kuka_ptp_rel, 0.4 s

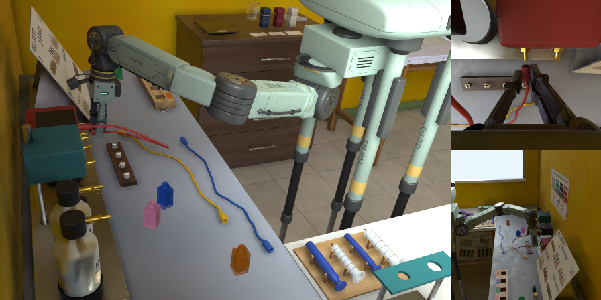R joints -25 104 84 85 83 93 -57, 791 -182 77, 14 0 -99, -7 -100 -1, 14. Torso joints 561. Base. Camera 985 868 674, -42 -74 -53, -89 44 9

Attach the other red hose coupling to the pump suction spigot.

PTP_REL {A1 2.09, A2 -0.49, A3 0.29, A4 -4.88, A5 -2.12, A6 2.38, A7 3.16}
GRIP(0.2)
